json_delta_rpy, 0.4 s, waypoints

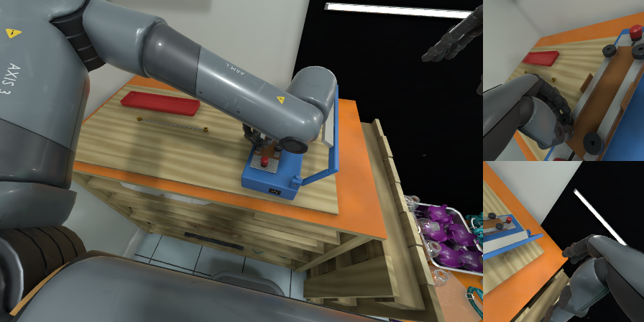R 522 -303 321, 0 0 -100, 97 26 0, 96, tips 17 -13 122, 29 106 123, 6 107 125, -18 107 121. L 478 31 112, 0 -1 -100, -56 -83 1, 15, tips 16 -31 123, 25 -63 124, 6 -61 124, -14 -42 56. Base. Camera 122 14 482, 59 12 -80, 19 -98 0

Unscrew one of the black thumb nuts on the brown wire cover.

{"right": {"position": {"x": 0.4, "y": 0.3, "z": -0.3}, "rotation": {"roll": 0.1, "pitch": 0.0, "yaw": 0.0}, "thumb": {"thumb_x": -0.1, "thumb_y": 0.1, "thumb_z": 0.0}, "index": {"index_x": 0.0, "index_y": -0.1, "index_z": 0.0}, "middle": {"middle_x": 0.0, "middle_y": -0.1, "middle_z": 0.0}, "ring": {"ring_x": 0.0, "ring_y": -0.1, "ring_z": 0.0}}, "left": {"position": {"x": 0.0, "y": 0.0, "z": -0.2}, "rotation": {"roll": 0.5, "pitch": 0.1, "yaw": 7.5}, "grip": 0.00, "thumb": {"thumb_x": 3.3, "thumb_y": -18.3, "thumb_z": -6.0}, "index": {"index_x": -0.9, "index_y": 9.5, "index_z": -3.2}, "middle": {"middle_x": 0.0, "middle_y": 7.8, "middle_z": -3.1}, "ring": {"ring_x": 0.1, "ring_y": 0.0, "ring_z": -0.1}}, "base": {"forward": 0.1, "left": 0.0, "turn_left": 0.0}}
